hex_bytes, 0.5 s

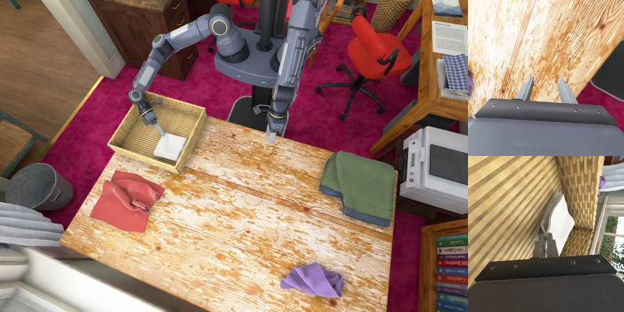R -416 1036 603, 51 59 -62, 37 -80 -46, 4. L 121 893 494, -16 94 -30, -4 29 95, 49. Base. Camera 1837, -4 91 41, 100 4 0

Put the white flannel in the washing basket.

7FF8618057F07F6802CC38008008008008008008D4800800800
